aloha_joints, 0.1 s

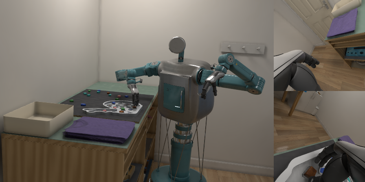R joints 68 59 -59 135 74 -66 8, 399 -138 902, 0 0 -100, 45 89 0, 34, tips 15 22 124, 24 72 125, 7 72 125. L joints 115 104 -68 126 94 -87 23, 369 441 1080, 0 0 -100, -100 0 0, 96, tips 15 12 123, 21 -106 124, 4 -106 125. Torso joints 228. Base. Camera 1706 1304 1406, -66 -72 -21, -74 67 5
[2.010, 1.810, -1.179, 2.202, 1.645, -1.514, 0.408, 1.00, 0.015, 0.012, 0.123, 0.021, -0.106, 0.124, 0.004, -0.106, 0.125, 1.194, 1.031, -1.036, 2.359, 1.300, -1.145, 0.135, 0.36, 0.015, 0.022, 0.124, 0.024, 0.072, 0.125, 0.007, 0.072, 0.125, 0.228, 0.000, 0.000, 0.000]

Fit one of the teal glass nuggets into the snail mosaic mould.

[2.011, 1.810, -1.178, 2.202, 1.645, -1.515, 0.409, 1.00, 0.015, 0.012, 0.123, 0.021, -0.106, 0.124, 0.004, -0.106, 0.125, 1.215, 1.097, -0.989, 2.382, 1.316, -1.164, 0.223, 0.33, 0.015, 0.024, 0.124, 0.024, 0.070, 0.125, 0.007, 0.070, 0.126, 0.228, 0.000, 0.000, 0.000]
